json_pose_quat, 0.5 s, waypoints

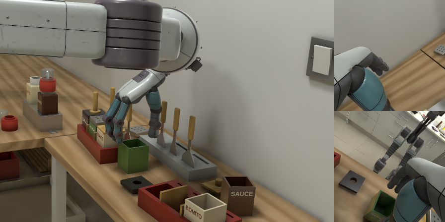R 692 -9 97, 1 0 -100, -100 -9 -1, 75, tips 21 11 153, 30 106 155, 5 106 155. L 602 500 264, 0 0 -100, -100 0 0, 119, tips 21 14 152, 30 -130 154, 6 -130 154. Base. Camera 221 -1101 516, 43 85 -29, 90 -43 7
{"right": {"position": [0.692, -0.009, 0.097], "rotation": [0.003, -0.738, 0.674, -0.001], "gripper": 0.075, "thumb": [0.021, 0.011, 0.153], "index": [0.030, 0.106, 0.155], "middle": [0.005, 0.106, 0.155]}, "left": {"position": [0.602, 0.500, 0.264], "rotation": [0.000, 0.707, -0.707, 0.000], "gripper": 0.119, "thumb": [0.021, 0.014, 0.152], "index": [0.030, -0.130, 0.154], "middle": [0.006, -0.130, 0.154]}, "base": [0.000, 0.000, 0.000]}

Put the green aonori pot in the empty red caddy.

{"right": {"position": [0.693, -0.009, 0.069], "rotation": [0.004, -0.741, 0.671, -0.001], "gripper": 0.064, "thumb": [0.021, 0.016, 0.153], "index": [0.030, 0.102, 0.155], "middle": [0.005, 0.102, 0.155]}}
